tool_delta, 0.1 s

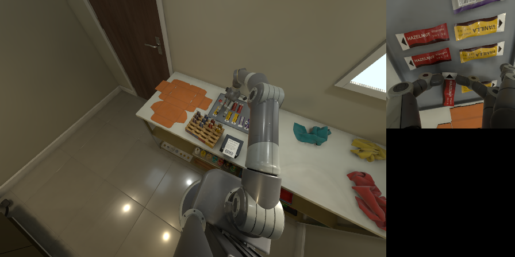R 292 824 687, -4 100 -4, -65 -6 -76, 23, tips 0 -26 158, 30 114 165, 0 20 160, -30 115 165. Base. Camera 1658, 0 87 50, 100 0 0

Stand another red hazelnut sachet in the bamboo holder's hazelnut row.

R501514454507502494497t500502499i500500500m500498499r500500500 B500500500
